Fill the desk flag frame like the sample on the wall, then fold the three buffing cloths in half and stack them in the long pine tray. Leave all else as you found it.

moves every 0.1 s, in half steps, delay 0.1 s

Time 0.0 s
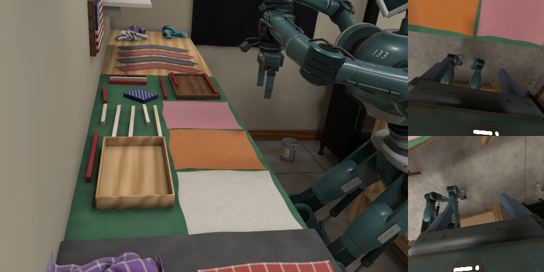C526 R583585649500600500495500600110e649550677 L558601553501600500494500600110e575557481

hold
B501499500
B505495501
B511490503
B517485504
B522480505
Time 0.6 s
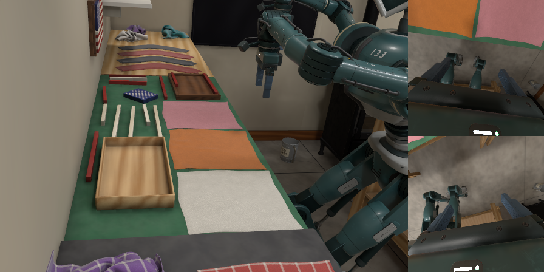C526 R580585650500600500494500600110e646550679 L556600554501600500494500600110e574557482

B527476506
B531472507
B534469508
B537466509
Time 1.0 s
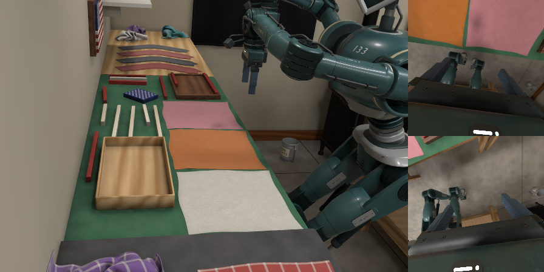C526 R567585658500600500493500600110e633550688 L544601562501600500492500600110e563557490

B539464510
B541463510
B541463510
B541463509
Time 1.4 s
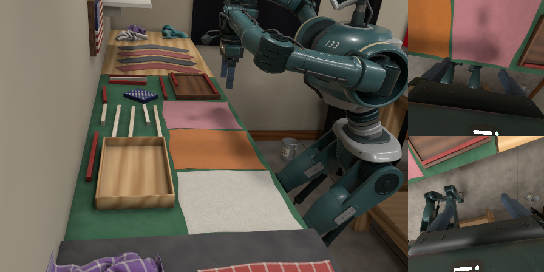C526 R546585669500600500490500599110e611550701 L526601572501600500489500599110e547557501

B540463509
B539464509
B537467509
B534470508
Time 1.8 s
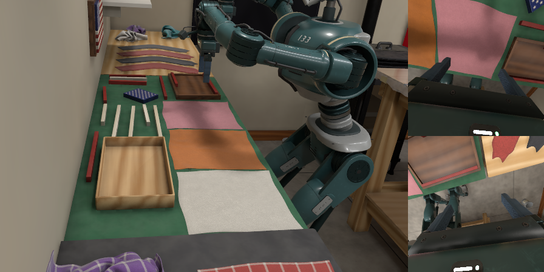C526 R525585681500600500487500599110e589550714 L507601583501600500487500599110e531557513

B530473507
B525477506
B521481505
B516486504
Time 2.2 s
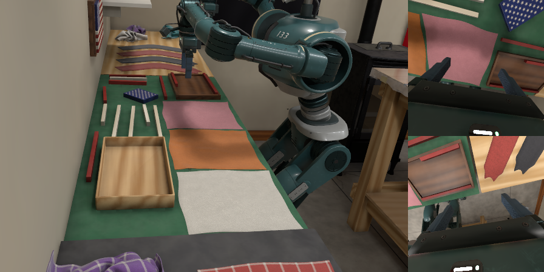C526 R508585689500600500485500599110e572550723 L493601591501600500485500599110e518557521

B510490502
B504495501
hold
hold
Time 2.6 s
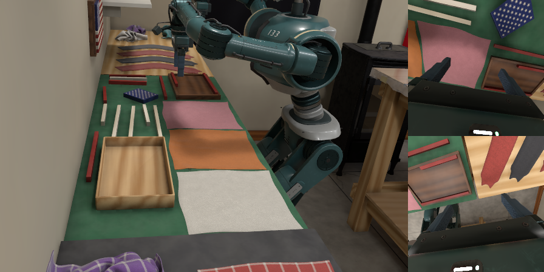C526 R502585692500600500484500599110e565550727 L487601594501600500484500599110e513557524

hold
hold
L502500492
L506498481
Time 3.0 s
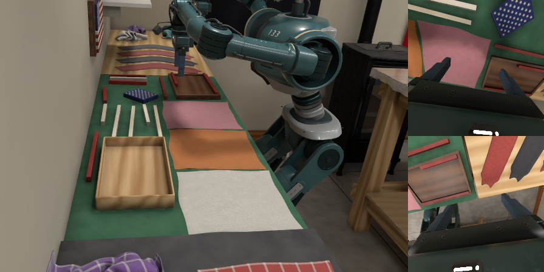C526 R502585691500600500484500599110e565550727 L487601593501600500484500599110e513557524

L514496462
L521494445
L526492430
L528490422
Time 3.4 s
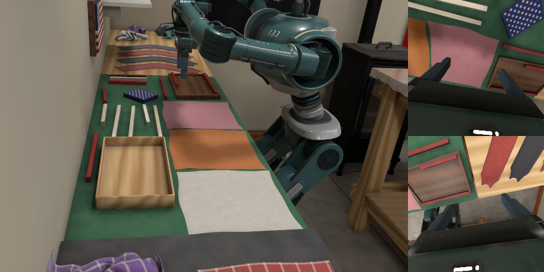C526 R502585691500600500484500599110e565550727 L491600584501600500484500599110e515557516

L530490418
L530492418
L530492418e545496429
L530490418e549498429
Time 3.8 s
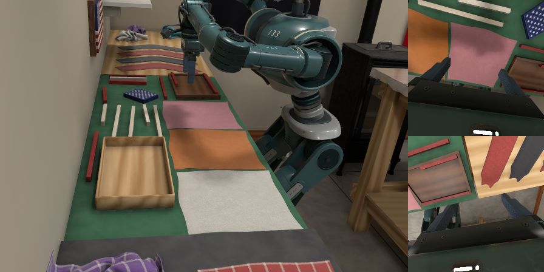C526 R502585691500600500484500599110e565550727 L497598567500600501484499599110e522558500

L530490418e552504433
L530492418e558504434
L531492416e567488437
L530490418e573484440
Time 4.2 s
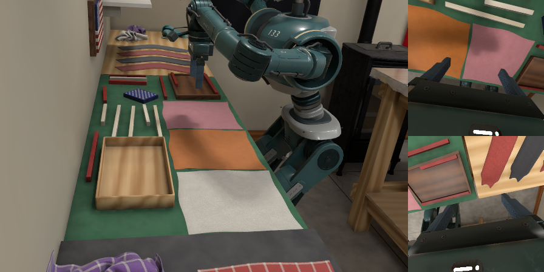C526 R502585691500600500484500599110e565550727 L503596549500600501484500599110e533559485

L530490418
L530492418
L535492421
L542494425
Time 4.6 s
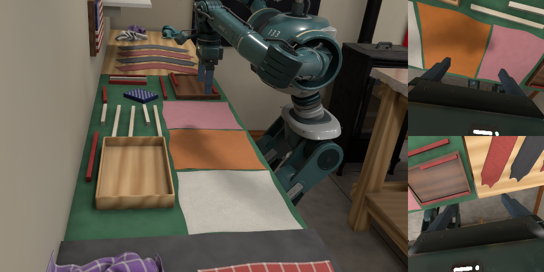C526 R502585691500600500484500599110e565550727 L510594532500600501484500599110e549558473

L551496430
L557498436
L560500437
L562500438
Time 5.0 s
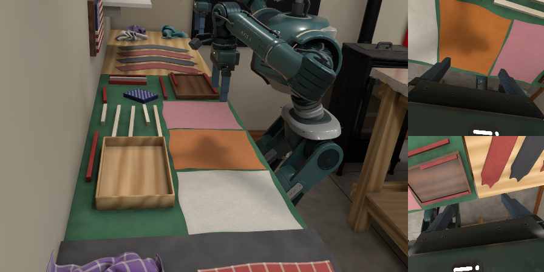C526 R502585691500600500484500599110e565550727 L521593518500600500484500599110e566561465

L564500439500500500500
L564500439
L562500438
L562502438
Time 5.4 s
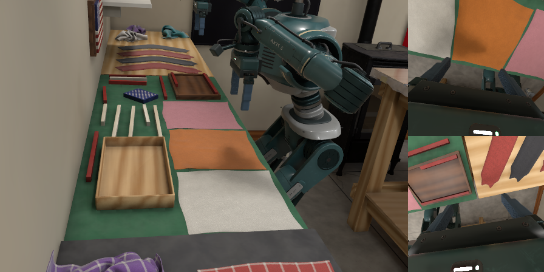C526 R502585691500600500484500599110e565550727 L534593504500600500484500599110e587566462

L564502439
L564500439
L556500444
L548500451
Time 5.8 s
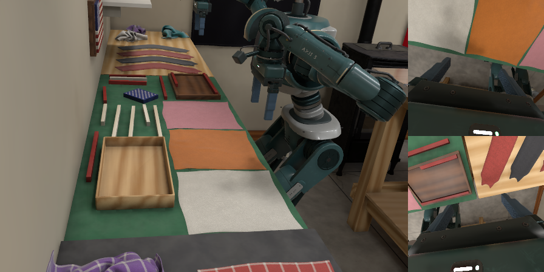C526 R502585691500600500484500599110e565550727 L548593492500600500484500599110e608570464

L533500466
L521500479
L509500491
hold
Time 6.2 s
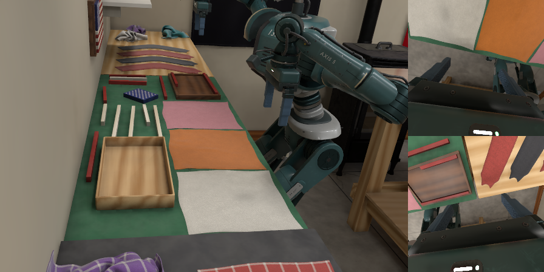C526 R502585691500600500484500599110e565550727 L554593485500600500484500599110e618573468

hold
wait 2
R496504500497502501500
R489510499494506499500e491516504
R484516496491510500500e485526506
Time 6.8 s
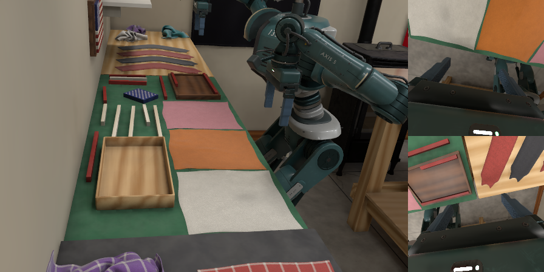C526 R502585691500600500485500599110e565550727 L554593485500600500484500599110e619573468

R476522494487514499500e478538506 Le503494502
R469528490484518500500e472544505
R463536484481522496500e463554505
R455540475481524494500e452560500
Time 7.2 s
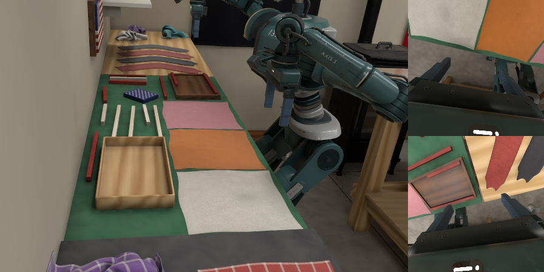C526 R497590690500600491494509599110e561558728 L554593485500600500484500599110e619572468

R449544464479524493500
R443550454480524491500e435564489
R439550441484524488500e425562479
R435548427485522485500e415554468 Le498504499
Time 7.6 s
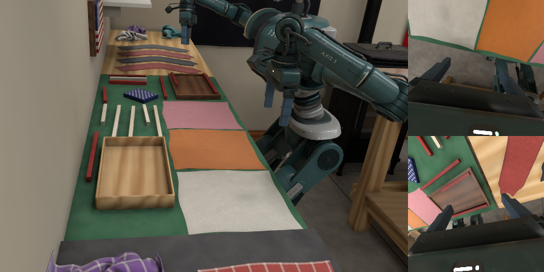C526 R487599683502597476513524596110e549571727 L554593485500600500484500599110e619572468

R434544413490520485500e411544459
R436540402494520485500e406540447
R439534392499518486500e406528438
R443530388503516486500e407516429
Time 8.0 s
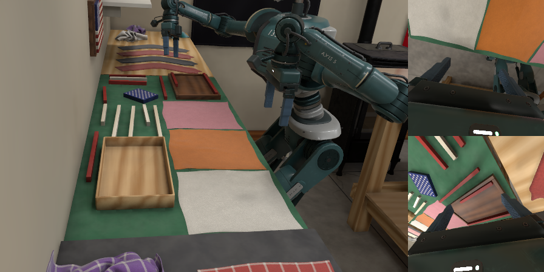C526 R473609665509594467531529591110e530581718 L554593485500600500484500599110e619572468

R450522385510514490500e413500426
R457516384515514494500e419492420
R463510390518512496500e427480418
R468504397519512499500e435476415
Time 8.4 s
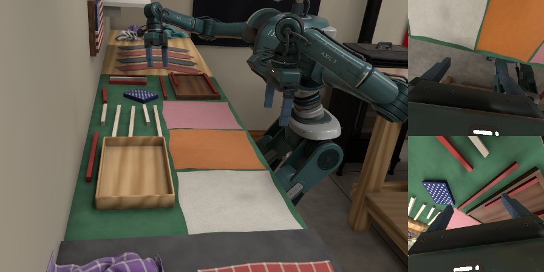C526 R462614641513595472543520588110e511582702 L554593485500600500484500599110e619572468

R472500406520512505500e446470420
R478496417521512507500e456470423
R481494427520510509500e466464430
R486494439517510510500e472466436
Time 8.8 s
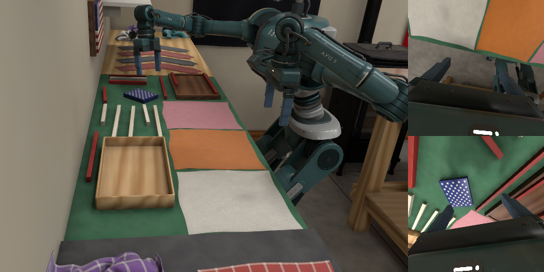C526 R457614621510598486550507586110e498576684 L554593485500600500484500599110e619572468

R487492449515508511500e481472448
R489492462513508510500e488474456
R492494473509506508500
R495494484506502506500
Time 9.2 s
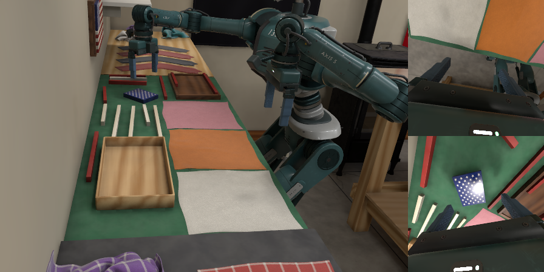C526 R454613610503600497555501583110e494570672 L554593485500600500484500599110e619572468

R499498493503500504500
hold
hold
hold
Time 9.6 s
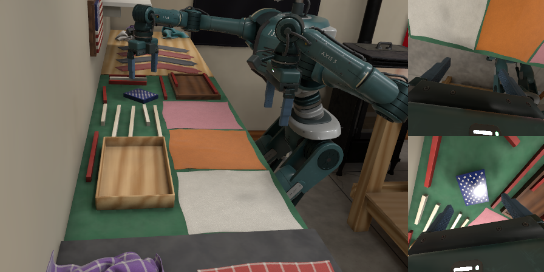C526 R453612608500600500556500583110e493568670 L554593485500600500484500599110e619572468

hold
R498504499
R498512499
R497522501
R497532501
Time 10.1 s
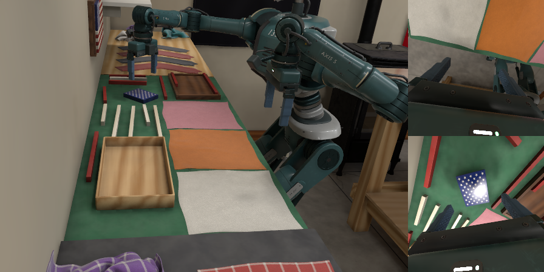C526 R453614607500600500556500583110e493569670 L554593485500600500484500599110e619572468

R496540500
R496546500500502500500
R496548500
R495546502
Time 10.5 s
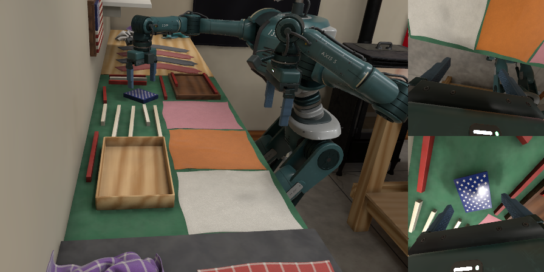C526 R452623608500600500557500582110e493573670 L554593485500600500484500599110e619572468

R495542502
R496536500
R498526499
R498516499
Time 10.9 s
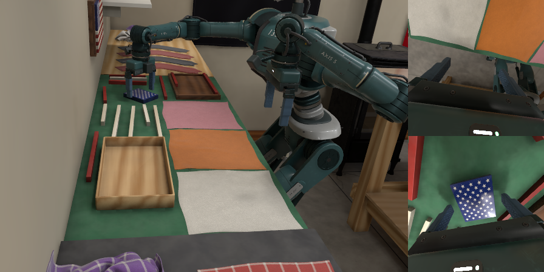C526 R451631608500600500557500582110e493577670 L554593485500600500484500599110e619572468

hold
R500502500
R500500500
hold
R500500500500500500495
R500500500
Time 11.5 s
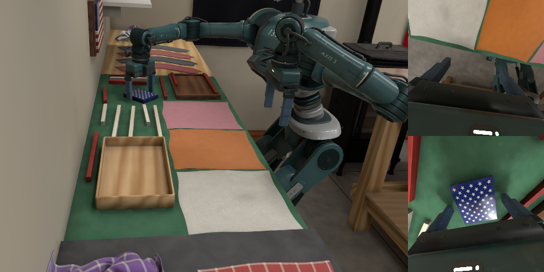C526 R451632608500600500557500582110e494578669 L554593485500600500484500599110e619572468

hold
R500500500500500500495
hold
R500500500500500500495
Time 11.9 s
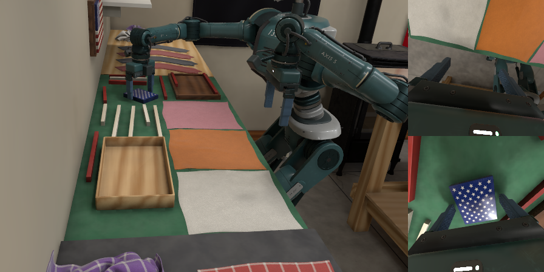C526 R451632608500600500557500582100e494578669 L554593485500600500484500599110e619572468

hold
R500500500500500500495
hold
R500500500500500500495
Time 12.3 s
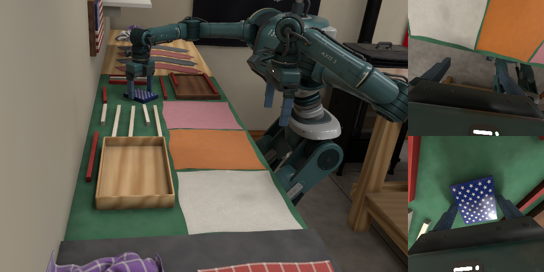C526 R451632608500600500557500582090e494578669 L554593485500600500484500599110e619572468

hold
R500500500500500500495
hold
R500500500500500500495
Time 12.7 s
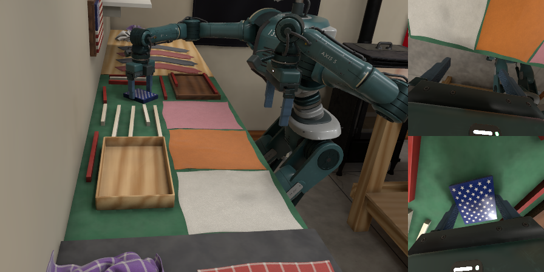C526 R451632608500600500557500582083e494578669 L554593485500600500484500599110e619572468

hold
R500500500500500500495
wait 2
R500492500
R500484500
R500468500
R502456501
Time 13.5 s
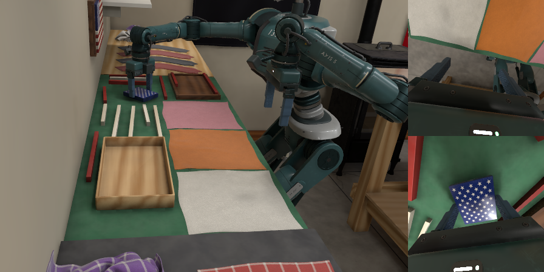C526 R451630608500600500557500582083e493577669 L554593485500600500484500599110e619572468

R507452504500502500500
R515456506500506500500
R529470514500516500500
R543484517501524498500
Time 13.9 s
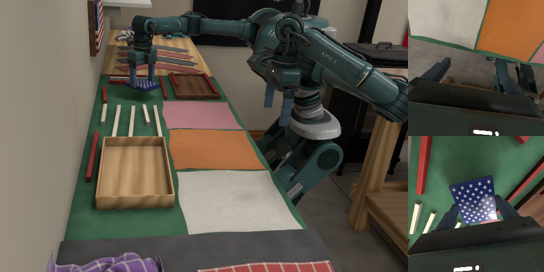C526 R453621609499600500560501580083e494573671 L554593485500600500484500599110e619572468

R551496524501528498500
R553500525500528500500
R553500525500528500500
R554498523501526498500
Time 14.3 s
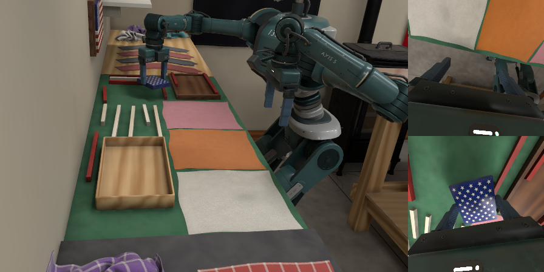C526 R464620614499600500575501567083e496573679 L554593485500600500484500599110e619572468

R554500523501526498500
R555500524500528500500
R555500524500528500500
R554500523500528500500
